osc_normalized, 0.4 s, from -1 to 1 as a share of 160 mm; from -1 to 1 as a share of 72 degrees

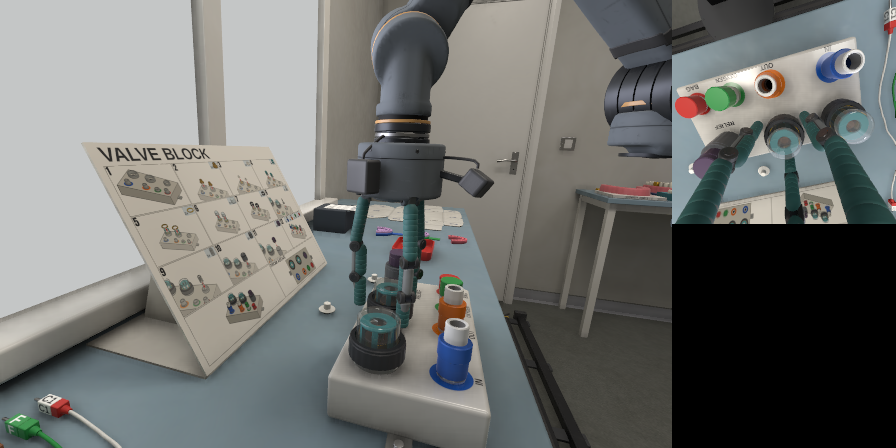R 536 136 78, -1 0 -100, -45 89 0, 66. Camera 496 542 269, 27 -94 -22, -96 -28 3

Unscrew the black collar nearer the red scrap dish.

[0.002, -0.001, 0.001, -0.002, -0.002, -0.699, -0.04]
